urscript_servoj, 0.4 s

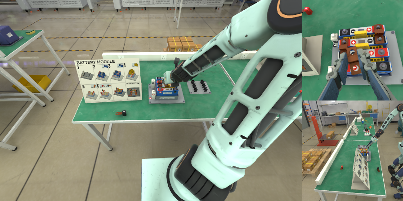R joints 43 22 44 132 33 -9 130, 557 10 978, 64 11 -76, 17 -99 0, 23. Torso joints 359. Base. Camera -5 132 1489, 62 -3 -78, -4 -100 0
servoj([0.7516, 0.3802, 0.7718, 2.2971, 0.5684, -0.1490, 2.2655])
rq_move(213)
set_torso([0.359])
set_base([0.000, 0.000, 0.0000])

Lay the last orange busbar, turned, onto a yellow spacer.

servoj([0.7052, 0.3732, 0.6161, 2.2552, 0.6183, -0.1585, 2.2954])
rq_move(231)
